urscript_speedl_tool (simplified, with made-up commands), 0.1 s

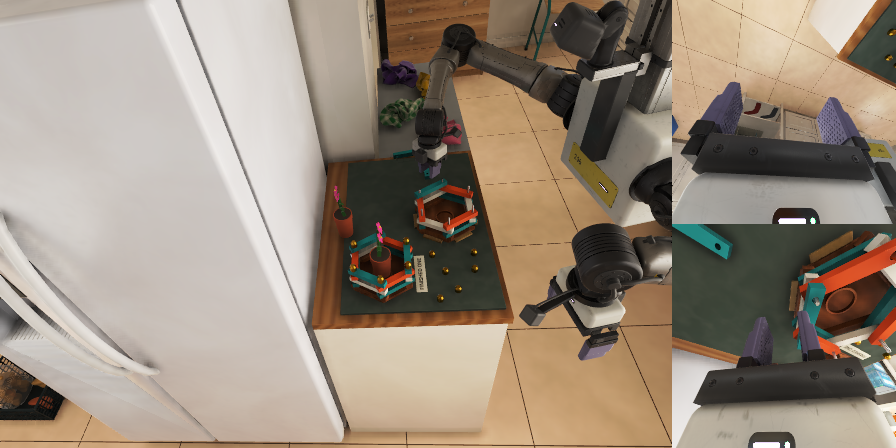R 158 903 1070, 0 100 0, 64 0 -77, 33. L 295 689 380, 0 100 0, -15 0 99, 94. Base. Camera 1036, -11 71 69, 99 15 0

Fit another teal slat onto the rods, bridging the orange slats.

right: speedl(in_tool([0.170, -0.133, 0.052, 0.04, -0.06, -1.21]), a=5)
right: rq_move(166)
left: speedl(in_tool([0.000, 0.000, 0.000, 0.00, 0.00, 0.00]), a=5)
left: rq_move(0)
set_base([0.000, 0.000, 0.00])
